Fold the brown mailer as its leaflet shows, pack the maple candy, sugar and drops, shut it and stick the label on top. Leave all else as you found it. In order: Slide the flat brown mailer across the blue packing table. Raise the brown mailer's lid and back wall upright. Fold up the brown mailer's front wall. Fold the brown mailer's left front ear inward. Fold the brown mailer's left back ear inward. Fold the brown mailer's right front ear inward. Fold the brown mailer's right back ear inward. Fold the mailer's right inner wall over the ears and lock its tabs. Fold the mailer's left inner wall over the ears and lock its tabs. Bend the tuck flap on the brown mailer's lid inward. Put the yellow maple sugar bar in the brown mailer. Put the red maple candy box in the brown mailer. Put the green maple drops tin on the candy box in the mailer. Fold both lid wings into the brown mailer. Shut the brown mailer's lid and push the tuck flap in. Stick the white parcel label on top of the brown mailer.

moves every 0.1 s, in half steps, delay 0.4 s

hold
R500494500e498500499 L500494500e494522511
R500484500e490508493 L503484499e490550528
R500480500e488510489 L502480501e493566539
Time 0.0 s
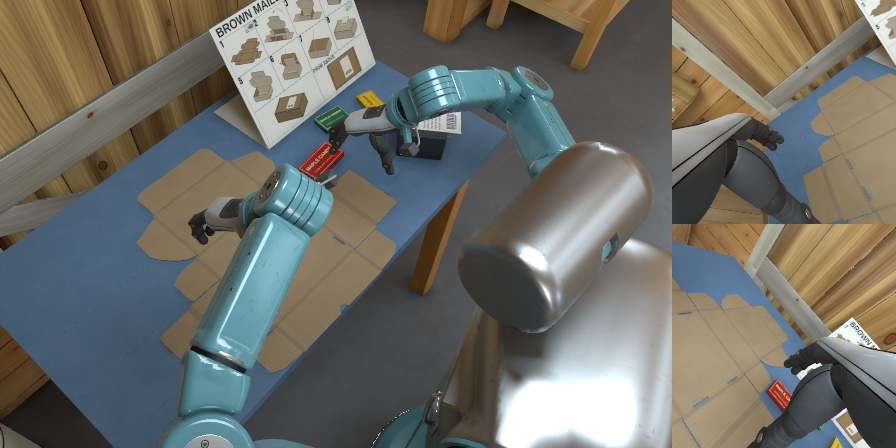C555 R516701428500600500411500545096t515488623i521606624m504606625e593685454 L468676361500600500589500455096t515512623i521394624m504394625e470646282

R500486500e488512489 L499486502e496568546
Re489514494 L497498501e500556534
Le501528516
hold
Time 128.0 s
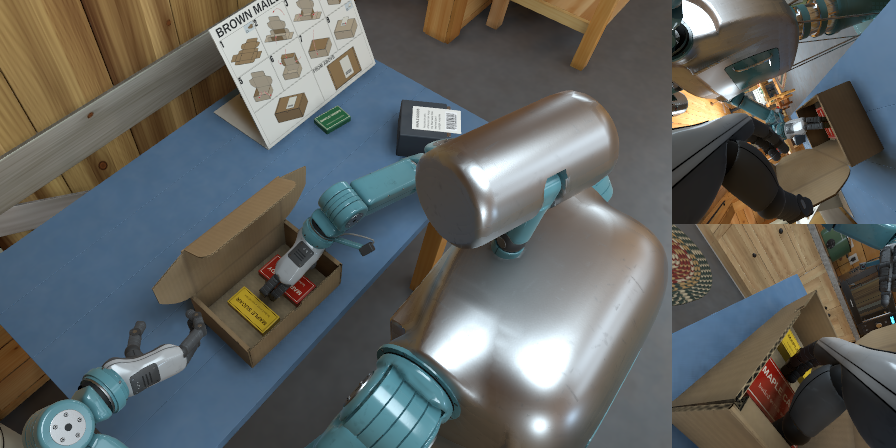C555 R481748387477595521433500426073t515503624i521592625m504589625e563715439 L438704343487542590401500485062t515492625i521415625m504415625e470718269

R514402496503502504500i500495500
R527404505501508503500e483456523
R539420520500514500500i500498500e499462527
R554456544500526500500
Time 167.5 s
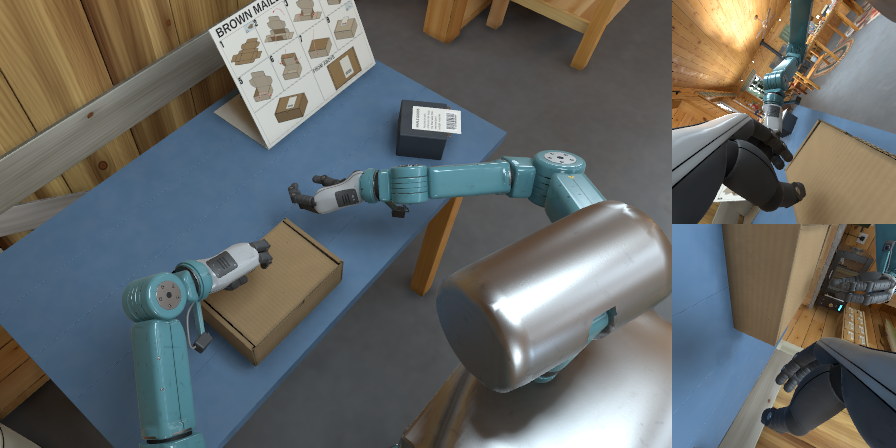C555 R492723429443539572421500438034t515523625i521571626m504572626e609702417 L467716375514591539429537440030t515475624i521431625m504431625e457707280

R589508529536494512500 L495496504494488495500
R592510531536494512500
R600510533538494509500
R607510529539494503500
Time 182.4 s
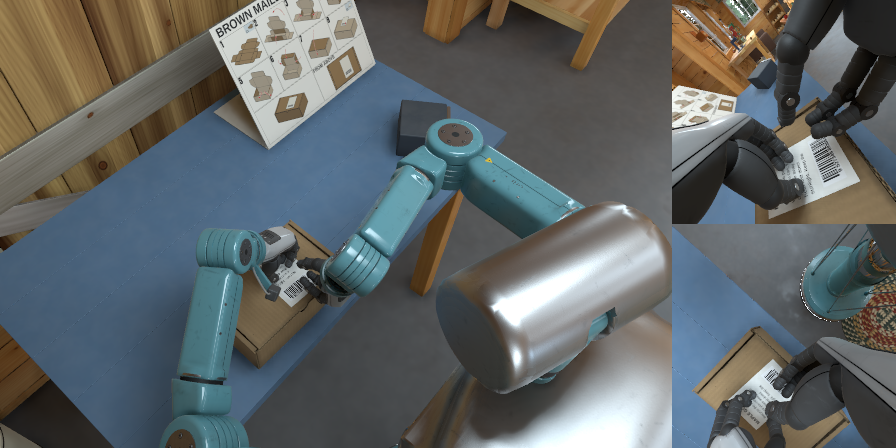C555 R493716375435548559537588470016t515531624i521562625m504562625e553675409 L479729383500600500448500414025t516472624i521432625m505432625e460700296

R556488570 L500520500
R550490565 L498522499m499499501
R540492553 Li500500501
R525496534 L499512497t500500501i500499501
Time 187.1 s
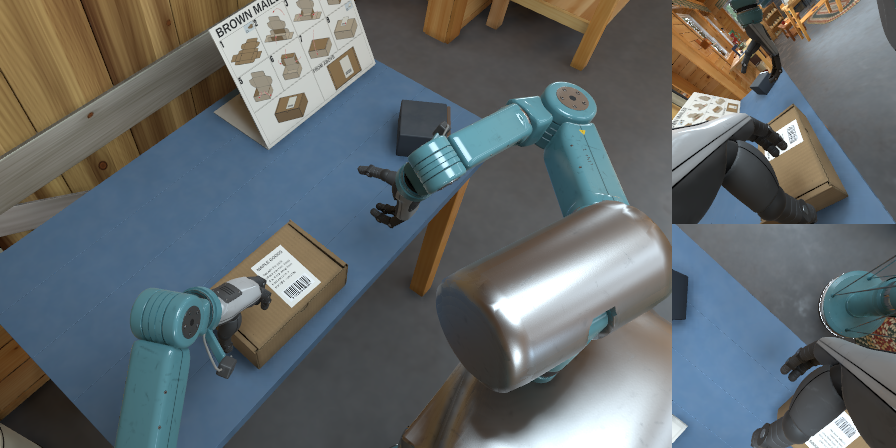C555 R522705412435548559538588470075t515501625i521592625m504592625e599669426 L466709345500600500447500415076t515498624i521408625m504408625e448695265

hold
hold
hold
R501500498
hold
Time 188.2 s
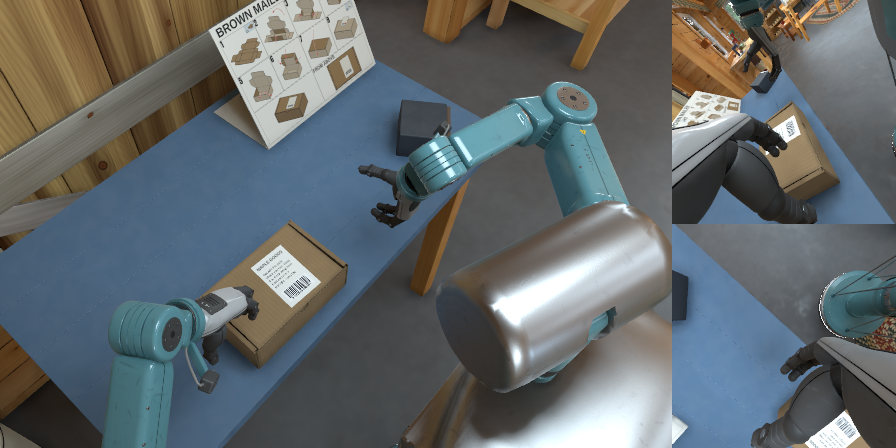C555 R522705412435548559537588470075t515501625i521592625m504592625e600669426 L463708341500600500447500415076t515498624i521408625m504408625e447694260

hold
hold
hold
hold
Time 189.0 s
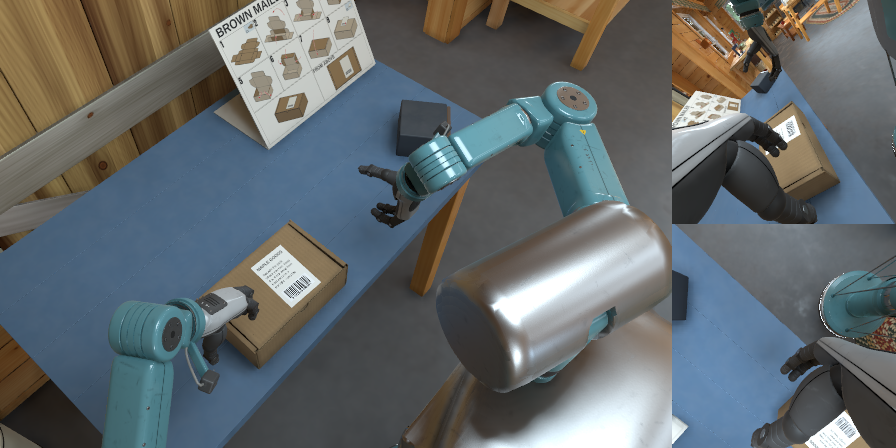C555 R522705412435548559537588470075t515501625i521592625m504592625e600669426 L463708341500600500447500415076t515498624i521408625m504408625e447694260

done
